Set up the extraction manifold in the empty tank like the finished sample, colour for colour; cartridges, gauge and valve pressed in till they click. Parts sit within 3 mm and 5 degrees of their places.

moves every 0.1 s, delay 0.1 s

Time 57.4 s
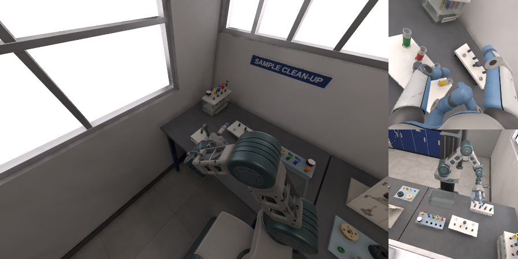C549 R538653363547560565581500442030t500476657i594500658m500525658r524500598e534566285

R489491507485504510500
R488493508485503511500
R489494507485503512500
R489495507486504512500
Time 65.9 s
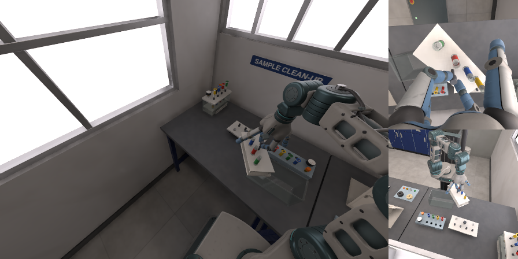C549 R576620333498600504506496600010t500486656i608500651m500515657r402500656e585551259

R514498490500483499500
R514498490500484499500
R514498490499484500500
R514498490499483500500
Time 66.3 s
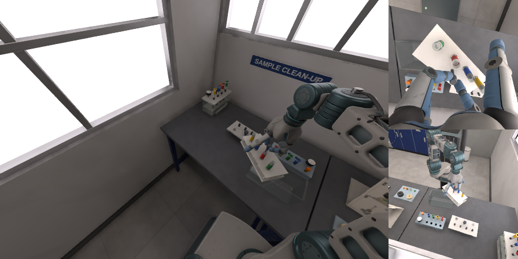C549 R583619328498600503478496597010t500486656i608500651m500515657r402500656e588551254

R514499490499483499500t500534475m500448444
R513499490499483499500
R513500490499483500500
R514500490499483500500
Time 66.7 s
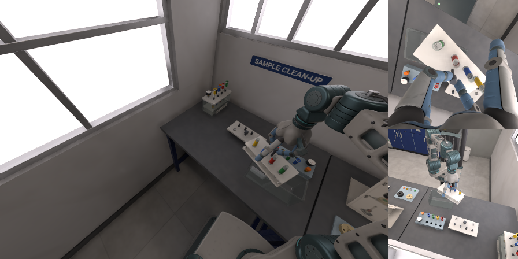C549 R589619324498600501454498589010t500486656i608500651m500515657r402500656e589551251

R514500490499484500500
R514501491499484500500
R513503491499484500500
R512504492499487500500
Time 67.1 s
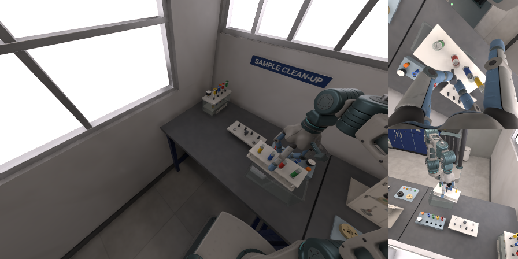C549 R595620320498600500433499575010t500486656i608500651m500515657r402500656e591551248

R509504494499490500500
R507504496500493501500
R504504497500495501500
R502502498
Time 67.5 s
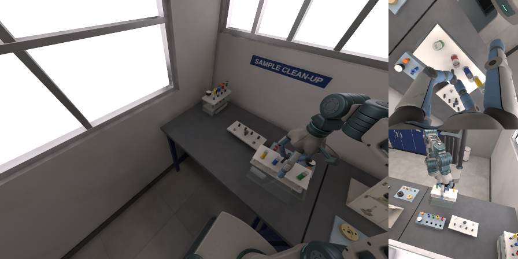C549 R598622317497600499424498565010t500486656i608500651m500515657r402500656e592551247

hold
hold
R500499500
R501499499m500448443
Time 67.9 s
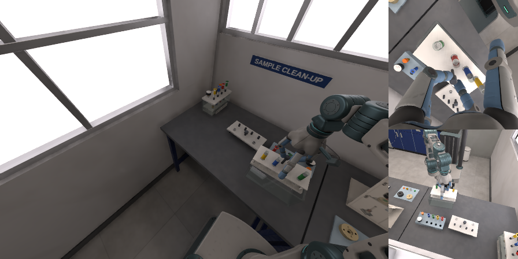C549 R599623317497600499423499564010t500486656i608500651m500515657r402500656e592551247

R504501496
R508503492501499500500
R509504491502499501500
R508504492
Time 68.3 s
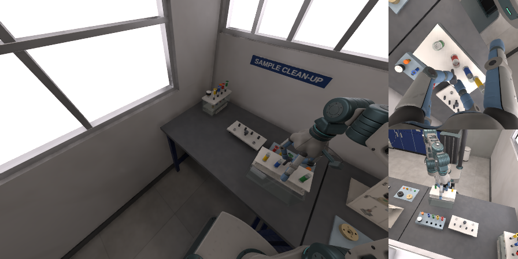C549 R601624315497600500422498563010t500486656i608500651m500515657r402500656e592551245

R506505495500500502500
R503506497500500502500
R501506499
R501506499
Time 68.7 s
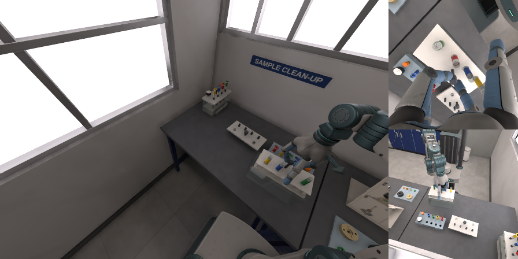C549 R603626313495600500422496563010t500486656i608500651m500515657r402500656e593551243

R500509500
R500511500
R500511500
R500509499
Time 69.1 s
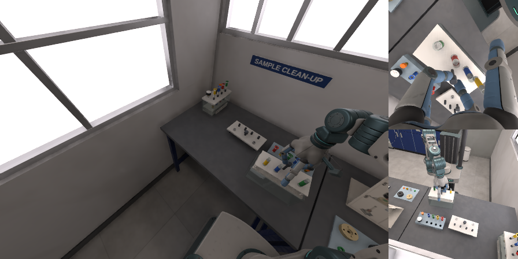C549 R603631313494600500422495563010t500486656i608500651m500515657r402500656e594551244

Rt500533476m500448442
R500500500
hold
hold
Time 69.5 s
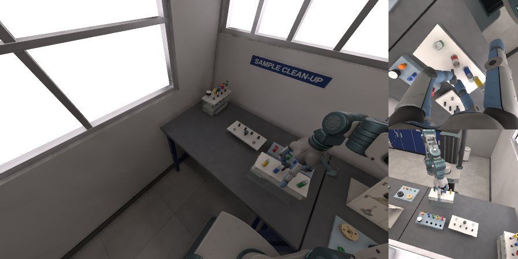C549 R603633313494600500422495563010t500485656i608500651m500515657r402500656e594551244

R500508501
R499518501
R499525500
R500526499e504505506
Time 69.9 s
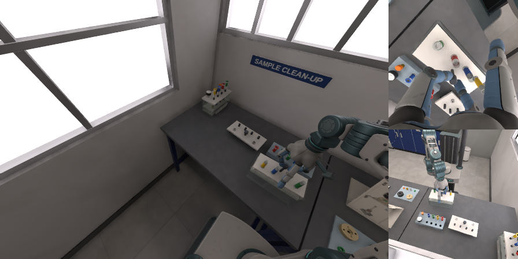C549 R603639314494600500422495563010t500485656i608500651m500515657r402500656e594551245

R500527499
R500527499
R500525500
R500521500
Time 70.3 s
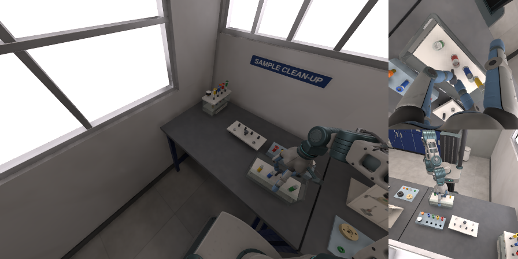C549 R603649314494600500422495563010t500485656i608500651m500515657r402500656e595553249

R500514499
R500509500
R500504500
hold
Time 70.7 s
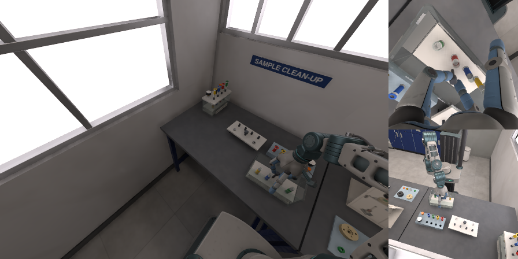C549 R603657314494600500422495563010t500485656i608500651m500515657r402500656e596554252

hold
R500501500t500526483m500455459
Rt500509495m500482489
Rt500499500m500501500
Rt500497500m500503500
Rt500495500m500505500
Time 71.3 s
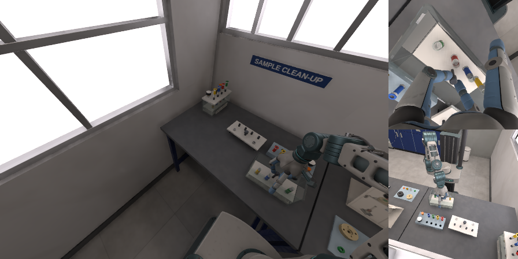C549 R603657314494600501422495563013t500484656i608500651m500516658r402500656e596554252

Rt500490500i508500495m500509499r487500493
R500500500t500491501i511500492m500509499r481500488
Rt500496501i509500494m500506500r482500488
R500498500i506500495m500502500
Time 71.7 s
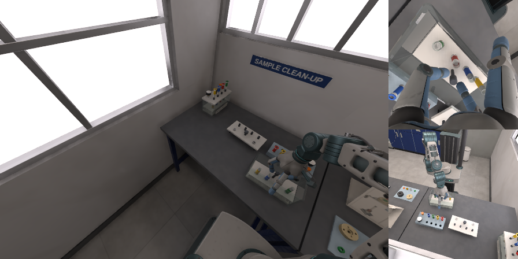C549 R603657314494600500422495563032t500474657i615500646m500525657r390500649e596554253

R500490500i506500495r490500492
R500482500
R500476500i505500496r494500495
R500475500
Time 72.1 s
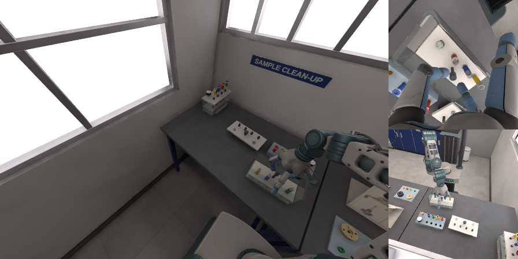C549 R603652314494600501422495563032t500475657i622500640m500526657r378500640e596554251

R500481500
R500488500i501500499
R500494500
hold
